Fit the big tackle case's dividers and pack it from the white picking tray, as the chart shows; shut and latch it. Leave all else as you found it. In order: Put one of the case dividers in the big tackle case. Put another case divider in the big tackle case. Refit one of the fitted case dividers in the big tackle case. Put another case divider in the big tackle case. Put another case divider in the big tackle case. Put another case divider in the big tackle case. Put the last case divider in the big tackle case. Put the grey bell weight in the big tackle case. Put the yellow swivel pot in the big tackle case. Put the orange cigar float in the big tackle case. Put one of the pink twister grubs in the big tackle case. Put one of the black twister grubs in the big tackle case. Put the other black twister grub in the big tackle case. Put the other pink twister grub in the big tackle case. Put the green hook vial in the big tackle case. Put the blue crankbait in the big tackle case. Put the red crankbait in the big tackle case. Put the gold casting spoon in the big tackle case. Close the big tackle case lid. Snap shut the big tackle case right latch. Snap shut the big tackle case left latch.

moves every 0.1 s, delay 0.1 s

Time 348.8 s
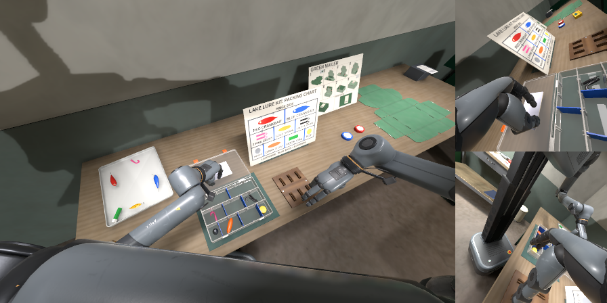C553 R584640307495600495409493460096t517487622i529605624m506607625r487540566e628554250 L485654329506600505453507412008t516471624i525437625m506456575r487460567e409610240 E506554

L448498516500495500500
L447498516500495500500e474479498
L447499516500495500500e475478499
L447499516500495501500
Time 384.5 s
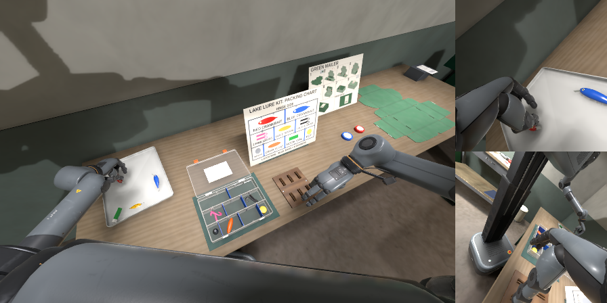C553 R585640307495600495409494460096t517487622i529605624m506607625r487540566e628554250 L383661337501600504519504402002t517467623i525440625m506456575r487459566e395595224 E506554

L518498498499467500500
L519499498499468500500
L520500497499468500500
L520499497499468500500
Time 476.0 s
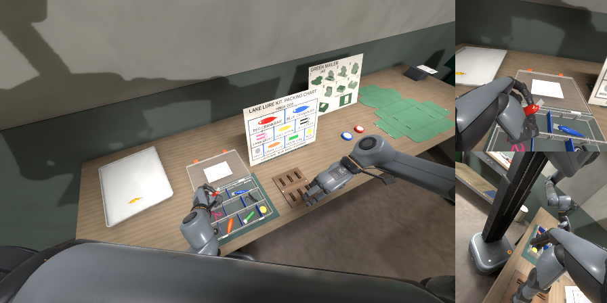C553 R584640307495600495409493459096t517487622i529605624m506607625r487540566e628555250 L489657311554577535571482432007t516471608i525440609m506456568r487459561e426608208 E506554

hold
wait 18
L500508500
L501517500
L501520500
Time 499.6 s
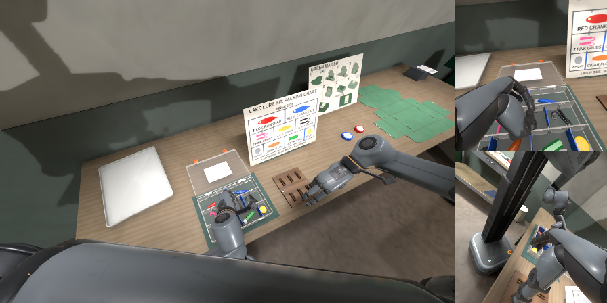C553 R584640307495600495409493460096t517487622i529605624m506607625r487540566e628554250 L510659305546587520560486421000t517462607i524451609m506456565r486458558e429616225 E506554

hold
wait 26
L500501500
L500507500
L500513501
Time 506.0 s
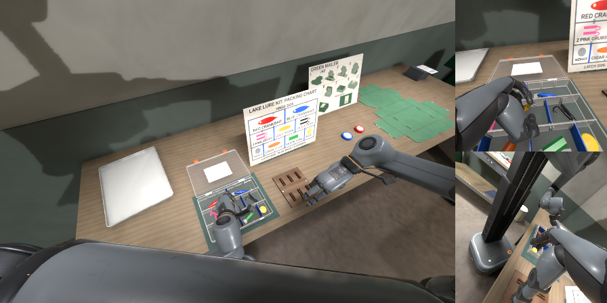C553 R584640307495600495409493460096t517487622i529605624m506607625r487540566e628554250 L509668305546587520560486421009t517471608i526436608m506457575r487460567e429616225 E506554

hold
hold
hold
Li500500501
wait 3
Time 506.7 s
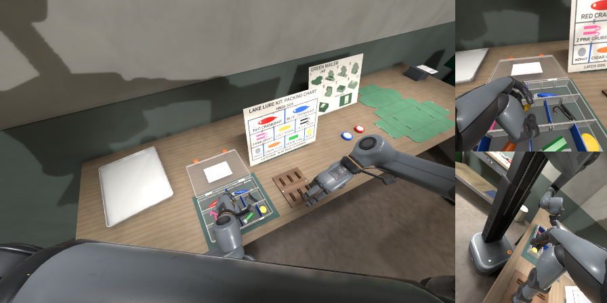C553 R584640307495600495409493460096t517487622i529605624m506607625r487540566e628554250 L509668305546587520560486421009t517471608i526436609m506457575r487460567e429616225 E506554

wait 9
Li500500499
hold
hold
hold
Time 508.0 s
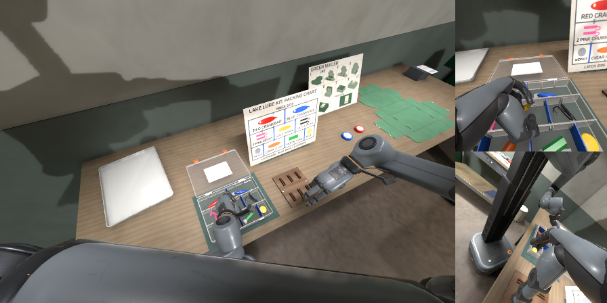C553 R584640307495600495409493460096t517487622i529605624m506607625r487540566e628554250 L509668305546587520560486421009t517471608i526436608m506457575r487460567e429616225 E506554

hold
hold
hold
Li500500501
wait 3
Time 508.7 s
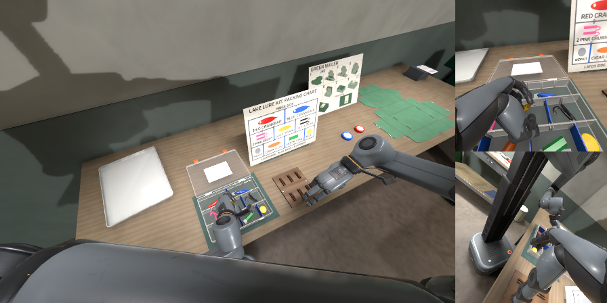C553 R584640307495600495409493460096t517487622i529605624m506607625r487540566e628554250 L509668305546587520560486421009t517471608i526436609m506457575r487460567e429616225 E506554

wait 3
L503494496t500503500i500497500
L506488492t500508500i501491499
L506490491t500513501i502483499e502499498
L505496493t500515507i502477507
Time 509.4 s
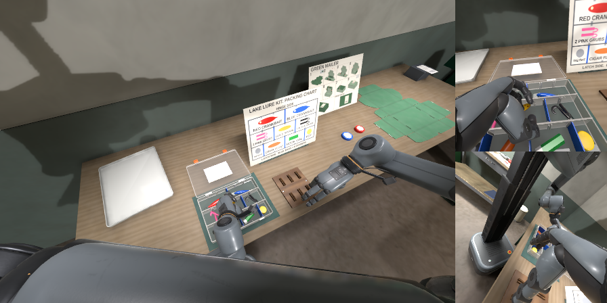C553 R584640307495600495409493460096t517487622i529605624m506607625r487540566e628554250 L511665303546587520560486421014t517474608i526432609m506457575r487460567e430616224 E506554

L504499495t500513507i502480507
L503499495i501491506
L503499495t500504502i500503502
L504499495t500501501i499507501
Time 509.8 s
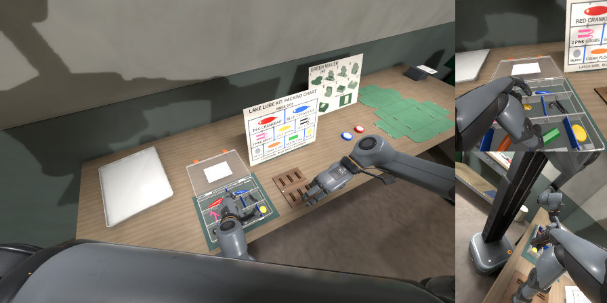C553 R584640307495600495409493460096t517487622i529605624m506607625r487540566e628555250 L513664301546587520560486421042t517491615i528408616m506457575r487460567e430616223 E506554

hold
Li500503500
hold
hold
hold
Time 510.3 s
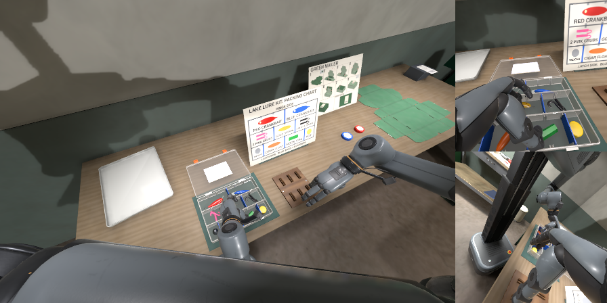C553 R584640307495600495409493459096t517487622i529605624m506607625r487540566e628555250 L514664300546587520560486421039t517491616i527416617m506457575r487460567e431616223 E506554

hold
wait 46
L500493500
L500486500
L500478499
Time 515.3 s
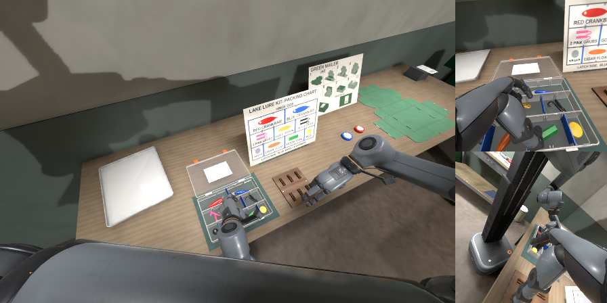C553 R584640307495600495409493460096t517487622i529605624m506607625r487540566e628555250 L514662300546587520560486421039t517491616i527416617m506457575r487460567e431616223 E506554

L500475499
L500482500
Le500501502
hold
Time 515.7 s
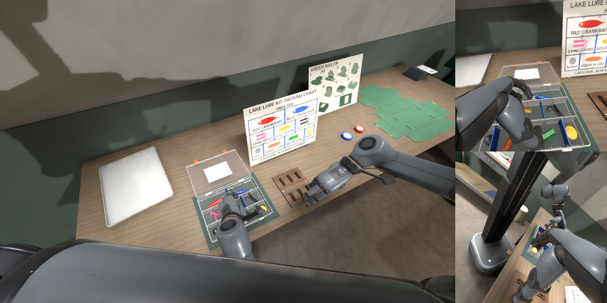C553 R584640307495600495409493460096t517487622i529605624m506607625r487540566e628555250 L514654300546587520560486421039t517491616i527416617m506457575r487460567e432615221 E506554

hold
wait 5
Lt500502502i500497503
Lt500508506i501490507
Lt500515507i501487507
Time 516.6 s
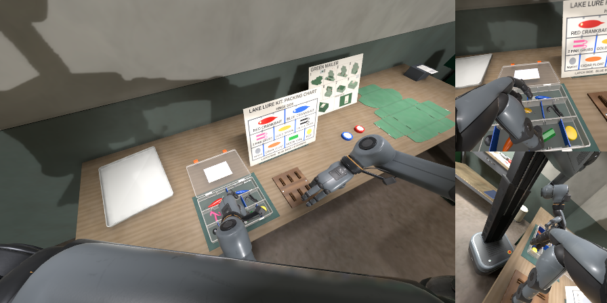C553 R584640307495600495409493460096t517487622i529605624m506607625r487540566e628554250 L514654300546587520560486421040t517492616i527415618m506457575r487460567e432616222 E506554

Lt500516504i501487504
Lt500513500
Li500494499
hold
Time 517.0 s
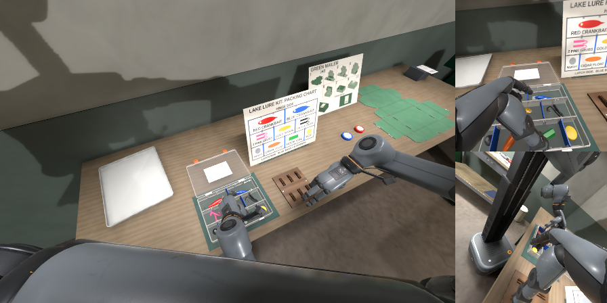C553 R584640307495600495409493460096t517487622i529605624m506607625r487540566e628554250 L514654300546587520560486421066t517509623i529398625m506457575r487460567e432616222 E506554

hold
hold
hold
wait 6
L494500514497503500500t500488502i499510501
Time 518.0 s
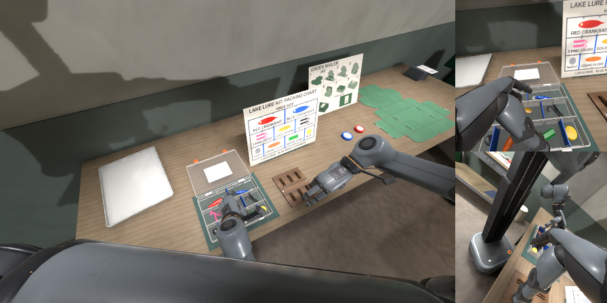C553 R584640307495600495409493460096t517487622i529605624m506607625r487540566e628554250 L514654300546587520560486421070t517513622i529395624m506457575r487460567e432616222 E506554

L487500529494507500500t500482502i498516501
L482500541492511501500t500483502i498515501e492505530
L480499548491513501500t500487500i499512500e491505540
L479499552490513502500t500488500i499512500e492504546
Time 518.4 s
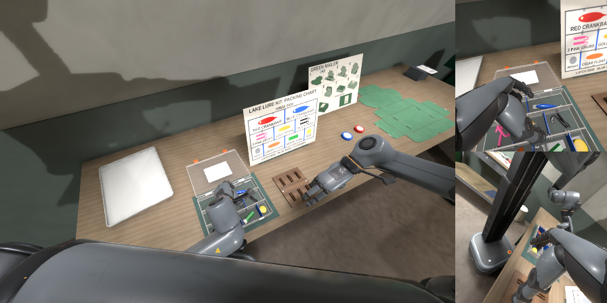C553 R584640307495600495409493459096t517487622i529605624m506607625r487540566e628554250 L508654313547588506551479416045t517496624i527411625m506457575r487460567e430617229 E506554

L478499551490513502500t500488500i499512500e494501549
L478498552490514503500t500495500i499505500e495498552
L479499551490514503500i499505500e496494554
L479501552490514504500t500500499
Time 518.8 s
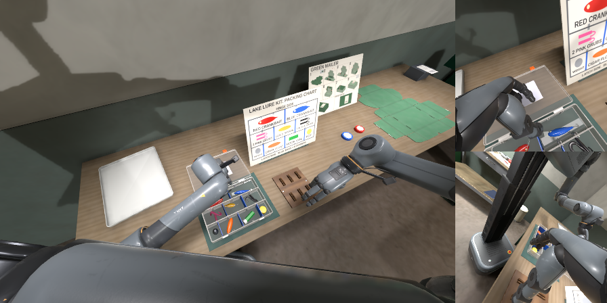C553 R584640307495600495409494459096t517487622i529605624m506607625r487540566e628554250 L498654334543589484534467412028t517485624i526423625m506457575r487460567e427617250 E506554

L480503551490513504500t500498500
L480506549491513504500t500501500
L482509546492512504500t500497500i499505499m500500499r500500499
L484511539493511504500t500498500i500501500m500499500r500501500
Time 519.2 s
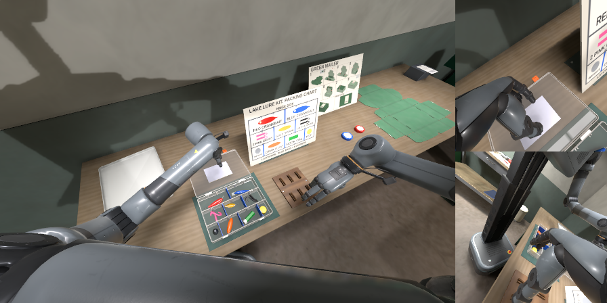C553 R584640307495600495409494460096t517487622i529605624m506607625r487540566e628554250 L489656355532587463519456412027t517484624i526426625m506457575r487460567e427612273 E506554

L487511532495509503500t500497500i500502500m500500499r500500499
L490510525496507503500i500497500m500500501r500500501
L493508518497505503500i500498500
L496504510
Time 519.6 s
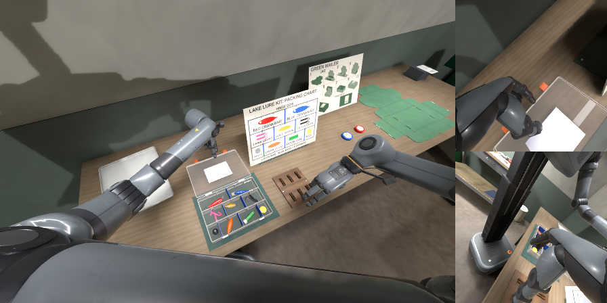C553 R584640307495600495409494460096t517487622i529605624m506607625r487540566e628554250 L484661367523585452510449415024t517482624i526427625m506456575r487460567e432605288 E506554

hold
Lm500500499
Lr500500499
hold
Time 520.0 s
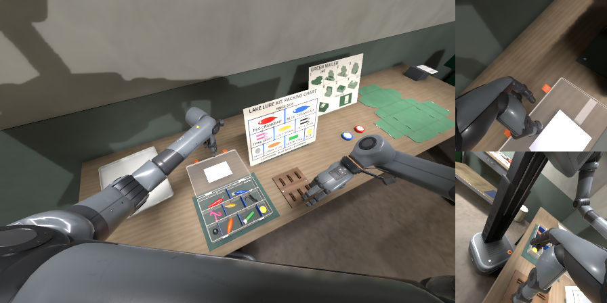C553 R584640307495600495409493460096t517487622i529605624m506607625r487540566e628554250 L483661369522585451509449415024t517481624i526426625m506456575r487460567e433603291 E506554

hold
hold
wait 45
L500511500
L500521500
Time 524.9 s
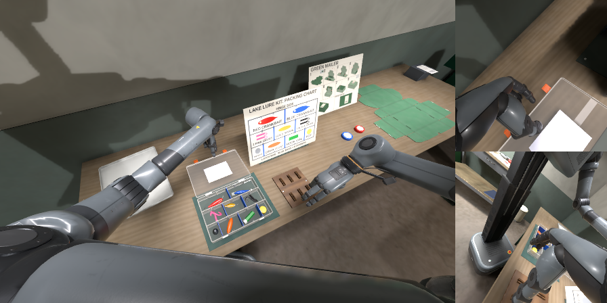C553 R584640307495600495409493460096t517487622i529605624m506607625r487540566e628554250 L483661369522585451510449415024t517481624i526426625m506456575r487460566e433603291 E506554

L501524499
L502520497
L503513493
L504505489
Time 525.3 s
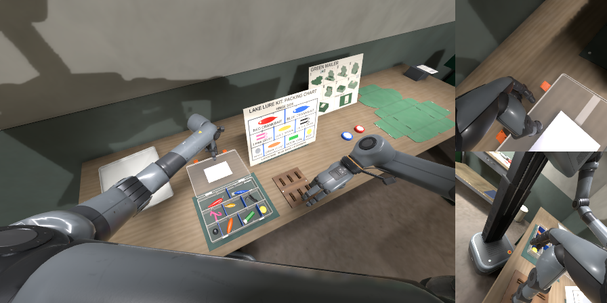C553 R584640307495600495409493460096t517487622i529605624m506607625r487540566e628554250 L483670368522585451510448415024t517481624i526426625m506456575r487460566e435604290 E506554

L504496489502501500500
L504488489504502500500
L502480492507503501500i500503500
L501474494509504502500
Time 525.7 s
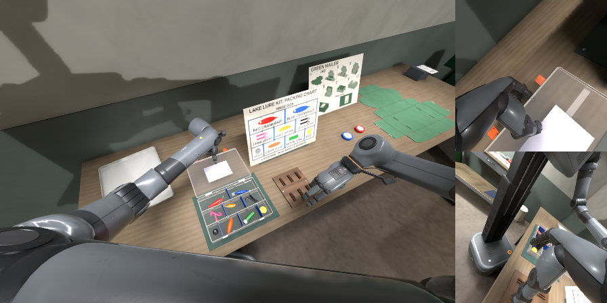C553 R584640307495600495409493460096t517487622i529605624m506607625r487540566e628554250 L485670364521586454509451413025t517481624i526424625m506456575r487460566e433606286 E506554

L502465492512505503500i500504500e481501489
L504459487514506504500
L506458482515507504500i500504500
L507460478515508504500i500503500
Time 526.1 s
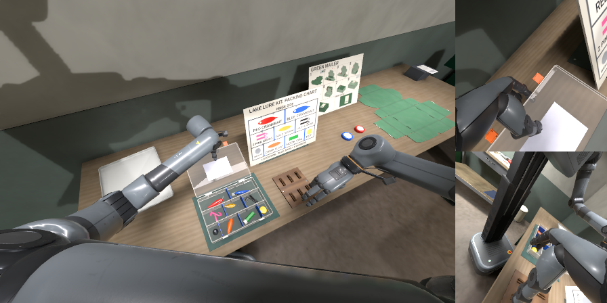C553 R584640307495600495409493460096t517487622i529605624m506607625r487540566e628555250 L486656361514594468504468406024t517481624i526425625m506456575r487460566e426607281 E506554

L509463474515508505500
L511467471515507506500
L512470468515507506500
L513473466514508506500
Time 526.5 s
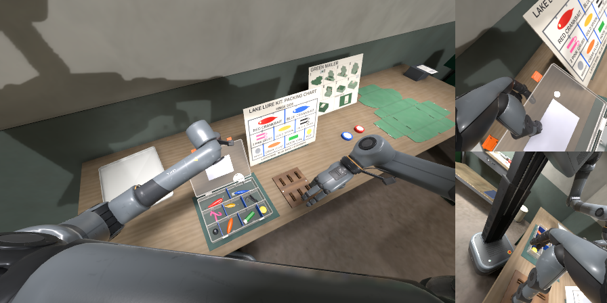C553 R584640307495600495409493460096t517487622i529605624m506607625r487540566e628555250 L489640352505599490495490401023t517481624i526427625m506456575r487460566e419609274 E506554

L514477463514508507500i500500499
L516481461514507507500i500499499e494501492
L517487459514505507500e498502493
L519492458513503507500i500498500e504505492
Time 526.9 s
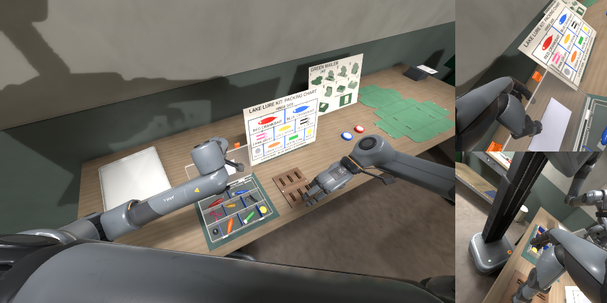C553 R584640307495600495409493460096t517487622i529605624m506607625r487540566e628555250 L495629337495599512484511402023t517481624i526428624m506456575r487460566e416609269 E506554

L522497459510502505500i500499501e512508493
L524501462508501504500e518509495
L526506466507500504500e522510495
L528511469506499503500e525510496
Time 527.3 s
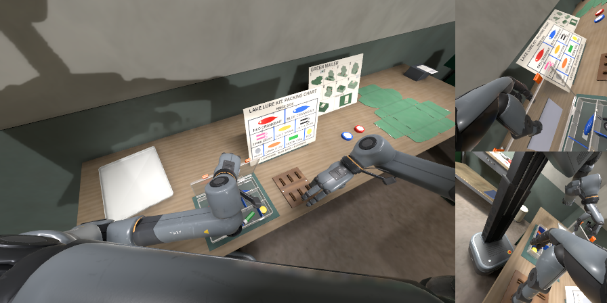C553 R584640307495600495409493459096t517487622i529605624m506607625r487540566e628554250 L504627320488595528479526406024t517481624i526426625m506456575r487460566e420612266 E506554

L528518472506500503500
L527523474506500503500
L524527477504499501500
L520531479502497500500
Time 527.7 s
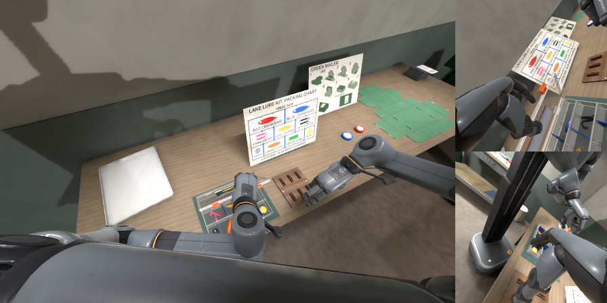C553 R584640307495600495409493459096t517487622i529605624m506607625r487540566e628554250 L516634308483591538478534409024t517481624i526426625m506456575r487460566e430616263 E506554

L515536479502497499500
L511539479502497499500e510504489
L507542482501497499500e509503491
L505541487501497499500
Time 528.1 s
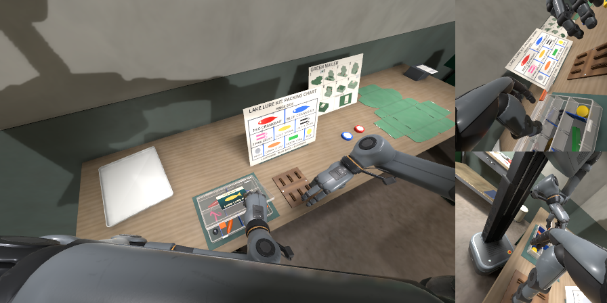C553 R584640307495600495409493459096t517487622i529605624m506607625r487540566e628554250 L523649299482590541482538409024t517481624i526426625m506456575r487460566e437618258 E506554

L503529492501498499500
L502515496
L502508494
L504507491
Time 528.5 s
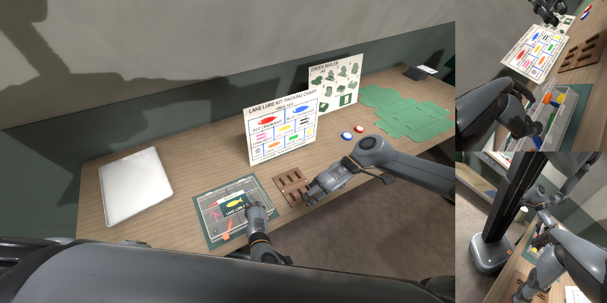C553 R584640307495600495409494459096t517487622i529605624m506607625r487540566e628554250 L524661295482589542486540409026t517483624i526425625m506456575r487460566e440619255 E506554

L506505488t499497500
L506502487i500502499
L505493488i500501500
L504487491499501500500t500501500
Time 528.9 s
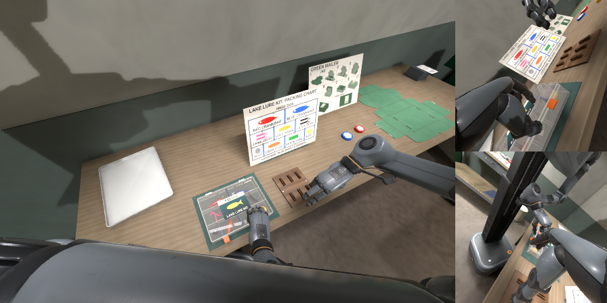C553 R584640307495600495409493460096t517487622i529605624m506607625r487540566e628554250 L526663290482589542485539409023t517481624i526426625m506456575r487460566e442620252 E506554

L505490496497507500500t500501500i500499500
L507497500495513500500
L508501502494515501500e488496516
L508501503493516501500
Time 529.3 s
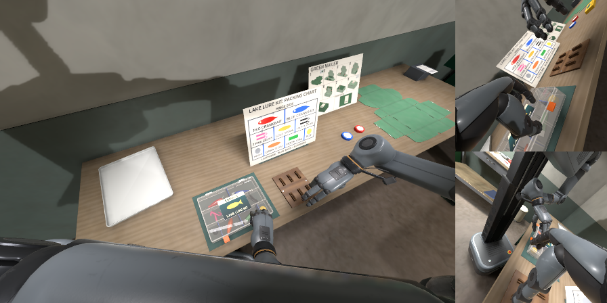C553 R584640307495600495409493460096t517487622i529605624m506607625r487540566e628554250 L529660288486591540476536410024t516481624i526426625m506456575r487460566e440619253 E506554

L508501503493517502500
L509501502494517502500
L509501502494516502500
L509501503494516503500
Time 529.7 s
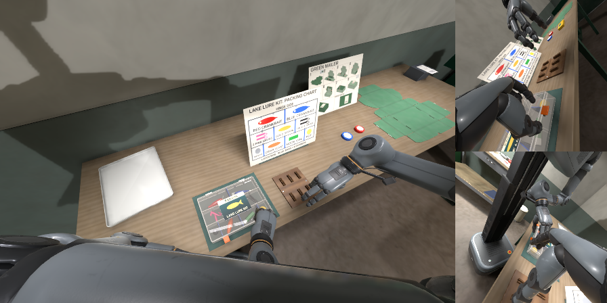C553 R584641307495600495409493460096t517487622i529605624m506607625r487540566e628555250 L533661289492594533454526415024t516481624i526426625m506456575r487460566e436618260 E506554

L509501503495516503500
L509501503494516503500e496494520
L509502503494516504500
L510501502495517504500
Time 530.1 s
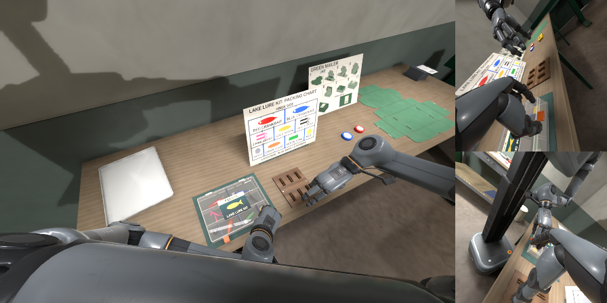C553 R584640307495600495409493460096t517487622i529605624m506607625r487540566e628555250 L537661290494596527434517427024t516481624i526426625m506456575r487460566e433616267 E506554

L509501502496516504500
L509501502496516505500
L509502502495516505500
L509501502496515505500
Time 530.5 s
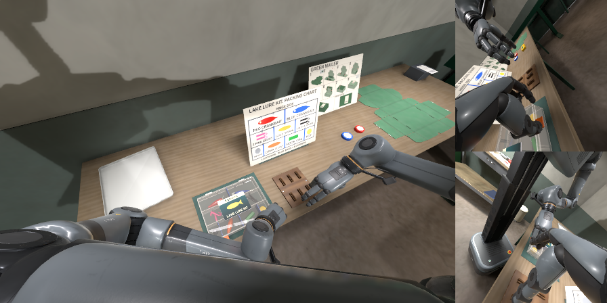C553 R584640307495600495409493460096t517487622i529605624m506607625r487540566e628554250 L541662291494597522417507444024t516481624i526426625m506456575r487460566e434613275 E506554

L506500501498510503500
L502500500
hold
hold
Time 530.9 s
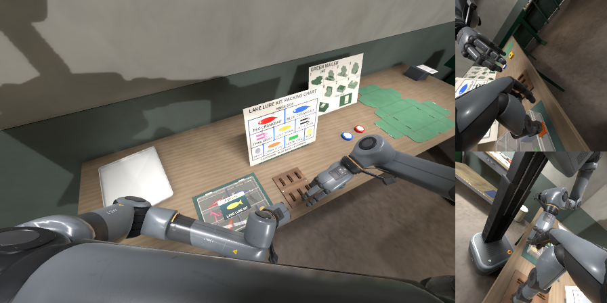C553 R584640307495600495409493460096t517487622i529605624m506607625r487540566e627554250 L543662291492598519410501457024t516481624i526426625m506456575r487460566e435610280 E506554

hold
hold
hold
hold
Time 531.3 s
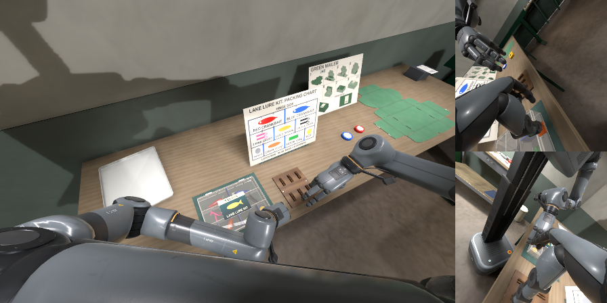C553 R584640307495600495409493460096t517487622i529605624m506607625r487540566e628554250 L543662291492598519410501457024t516481624i526426625m506456575r487460566e435610280 E506554

hold
hold
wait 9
L500509500
L500517500e502501499
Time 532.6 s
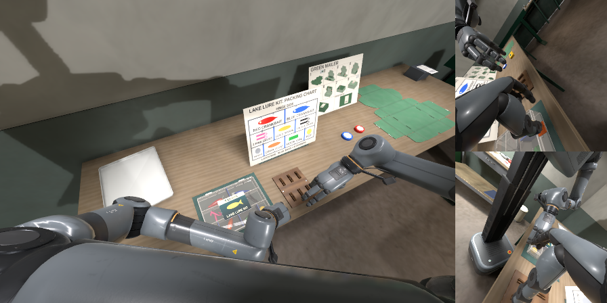C553 R584640307495600495409493460096t517487622i529605624m506607625r487540566e628554250 L543662291492598519410501457024t516481624i526426625m506456575r487460566e435610280 E506554

L500518499e502501499
L500514501
L499509504
L497506506t501500500
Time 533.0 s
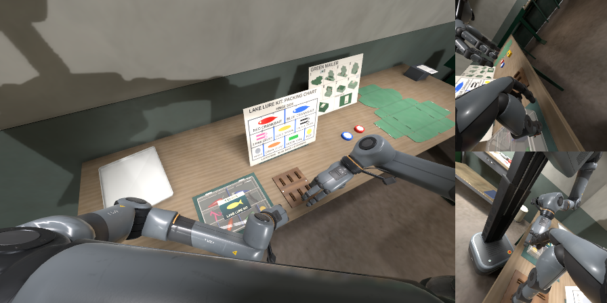C553 R584640307495600495409493460096t517487622i529605624m506607625r487540566e628554250 L543669291492598519410501457024t516482624i526426625m506456575r487460566e436611280 E506554

hold
hold
hold
hold
Lt498499500
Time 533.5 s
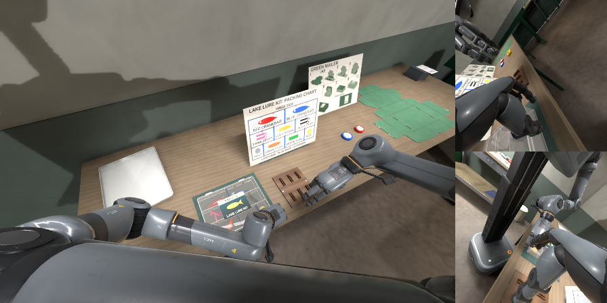C553 R584640307495600495409493460096t517487622i529605624m506607625r487540566e628554250 L543670292492598519410501456024t518482624i526426625m506456575r487460566e436611280 E506554

hold
hold
Lt497499499
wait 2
Lt497500500
Lt497500500
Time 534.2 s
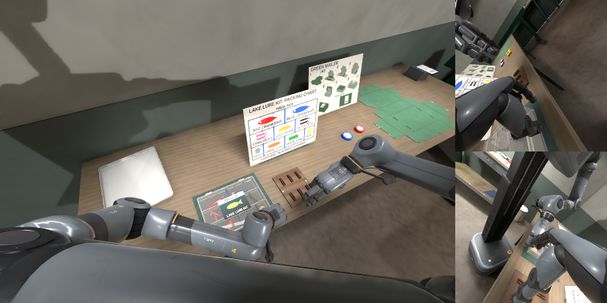C553 R584640307495600495409493460096t517487622i529605624m506607625r487540566e628554250 L543670292492598519410501456024t517481623i526426625m506456575r487460566e435611280 E506554

hold
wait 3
L502498496
L503494490t497501500
L499486487t499501500
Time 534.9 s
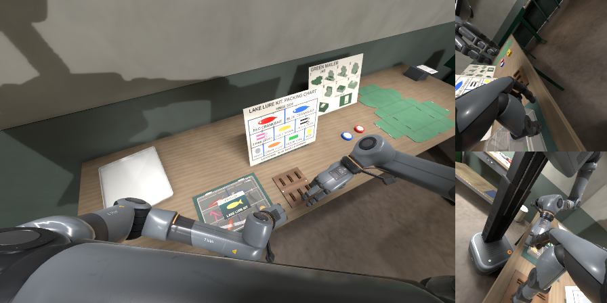C553 R584640307495600495409493460096t517487622i529605624m506607625r487540566e628554250 L543670291492598519410501456023t515481623i526426625m506456575r487460566e436611279 E506554

L491479487t501501500
L479479485t502500500
L468483483e471494497
L461490483
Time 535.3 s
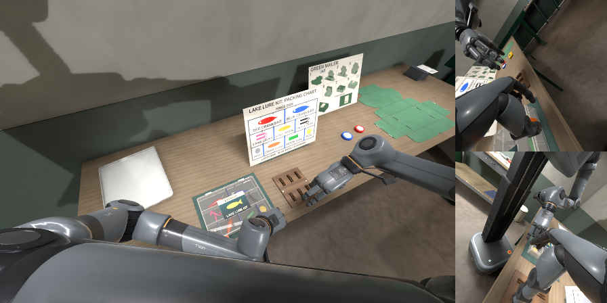C553 R584640307495600495409493460096t517487622i529605624m506607625r487540566e627554250 L537662285492598519410501457024t516482623i526426625m506456575r487460566e431611278 E506554

L457497484
L457501485
L461502487
L467504489e470485492
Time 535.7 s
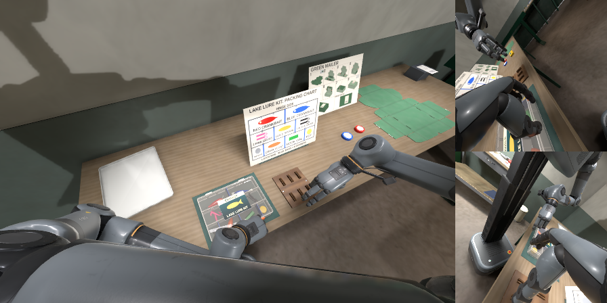C553 R584640307495600495409493460096t517487622i529605624m506607625r487540566e628554250 L520660279493598519410502457024t516482623i526426625m506456575r487460566e415606274 E506554

L472505491
L477505495
L483505496
L491503498
